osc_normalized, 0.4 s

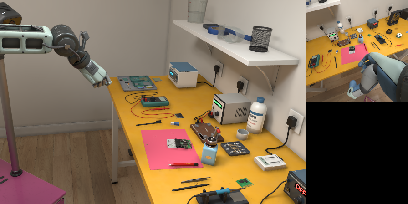R 486 341 307, -40 59 -70, 91 16 -38, 28, tips 13 11 91, 13 67 92, 5 37 63, -8 34 55, -18 33 50. Camera 1145 -480 702, -42 81 -41, 87 49 6

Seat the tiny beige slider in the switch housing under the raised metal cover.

[0.105, 0.154, -0.105, -0.346, 0.171, -0.541, 0.78, 0.006, 0.048, -0.002, 0.011, -0.049, -0.001, 0.000, 0.000, 0.000, 0.000, 0.000, 0.000, 0.000, 0.000, 0.000]
